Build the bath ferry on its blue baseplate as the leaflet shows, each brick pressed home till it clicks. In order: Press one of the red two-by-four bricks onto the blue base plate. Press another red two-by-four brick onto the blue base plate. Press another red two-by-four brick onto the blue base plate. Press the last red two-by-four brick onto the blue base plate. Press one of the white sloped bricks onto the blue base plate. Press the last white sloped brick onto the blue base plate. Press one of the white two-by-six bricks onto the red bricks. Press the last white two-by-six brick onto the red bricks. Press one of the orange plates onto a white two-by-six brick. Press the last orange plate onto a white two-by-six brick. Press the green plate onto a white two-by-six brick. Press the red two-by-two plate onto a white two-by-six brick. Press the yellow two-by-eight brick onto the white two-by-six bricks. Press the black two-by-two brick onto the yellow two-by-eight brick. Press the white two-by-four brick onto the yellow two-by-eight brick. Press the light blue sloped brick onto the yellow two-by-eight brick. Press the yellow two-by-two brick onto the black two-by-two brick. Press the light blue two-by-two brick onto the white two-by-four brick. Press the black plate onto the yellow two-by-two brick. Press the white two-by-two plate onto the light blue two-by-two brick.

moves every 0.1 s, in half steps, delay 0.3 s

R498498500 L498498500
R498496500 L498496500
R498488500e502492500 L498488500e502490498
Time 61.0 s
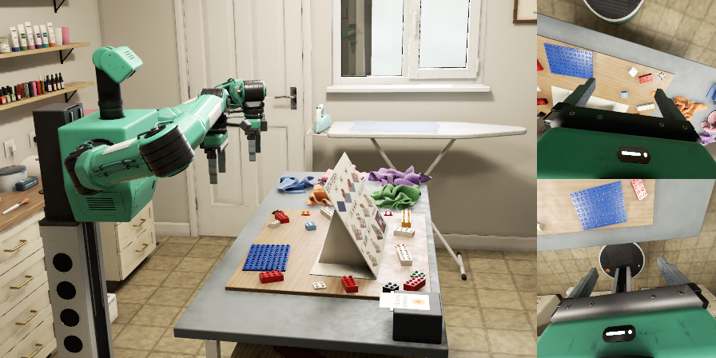C515 R460614681499600501488500401110e440571591 L484617759500600500511500599110e462576848

R498476500e502480500 L498476500e502478498
R496466500e500468500 L496464500e502466498
R496458500e500462500 L496456500e502462498
R498448500e500456502 L498448500e502456496
R498448500e502458502 L498448500e502458496
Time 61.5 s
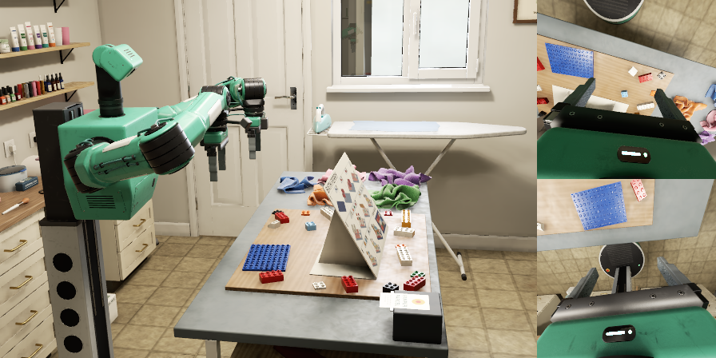C515 R460611681499600501488500401110e440569591 L484615759500600500511500599110e462574848

R498454500e502460500 L498454500e502460498
R498458500e502460500 L498458500e502460498
R498458500e502460500 L496458500e502458498
R496452500e500458500 L496454500e502456498
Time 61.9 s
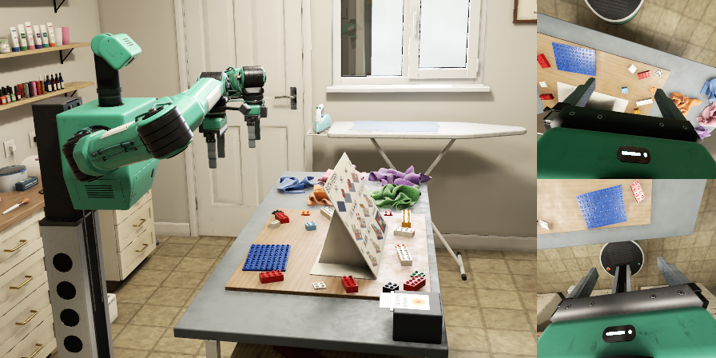C515 R460601681499600500488500401110e440560591 L484605759500600500511500599110e462565847

R496454500e500460500 L496456500e502458498
R498460500e502462500 L498458500e502462498
R498460500e502462500 L498458500e502462498
R498456500e502460500 L498456500e502460498
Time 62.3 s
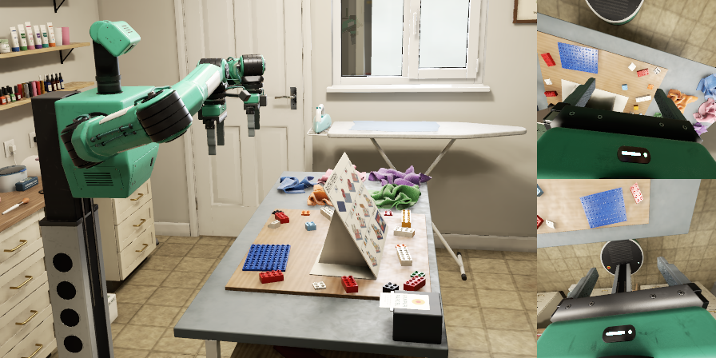C515 R460592681499600501488500401110e440551591 L484596759500600500511500599110e462556847

R496454500e502460500 L498456500e502458498
R496456500e502460500 L496456500e502458498
R498456500e500458500 L496456500e502458498
R498458500e500460500 L498458500e502460498
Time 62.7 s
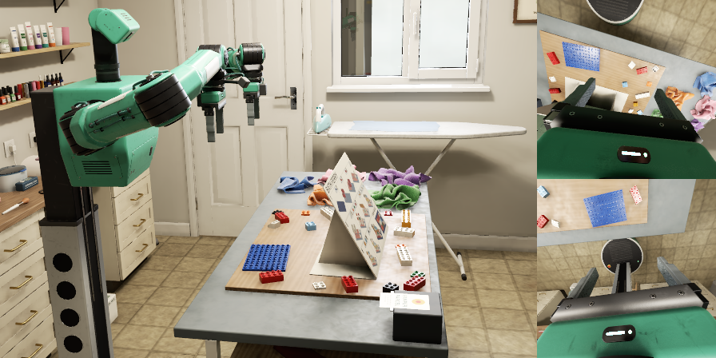C515 R460583681499600501488500401110e440542591 L484587759500600500511500599110e462547847

R498460500e502462500 L498458500e502462498
R498460500e502462500 L498458500e502460498
R496458500e502462500 L496458500e502460498
R496460500e502462500 L496460500e502462498
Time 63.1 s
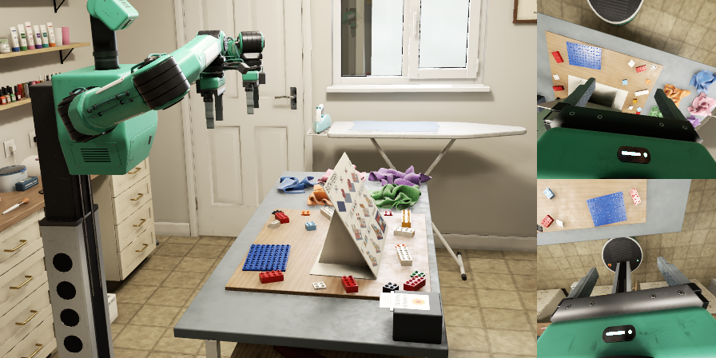C515 R460574681499600501488500401110e439533591 L484578759500600500511500599110e462538847

R496468500e502466498 L498468498e504464498
R498480500e502478498 L498480498e502476498
hold
hold
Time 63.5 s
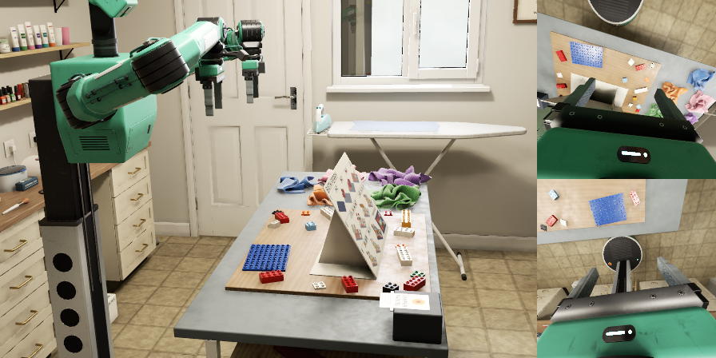C515 R460566681499600501488500401110e440524591 L484569759500600500511500599110e462529848

hold
hold
hold
B500500499
